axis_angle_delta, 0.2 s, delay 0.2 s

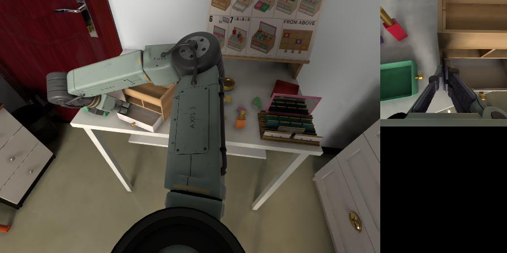R 779 163 40, 49 -36 -79, -58 -82 1, 2. Base. Camera 232 -12 542, 63 -10 -77, -16 -99 0

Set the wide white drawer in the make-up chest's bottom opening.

position: 0.0 0.0 0.0; rotation: 0.04 -0.12 -0.99 0.5; gripper: 1.7
base: 0.0 0.0 0.0
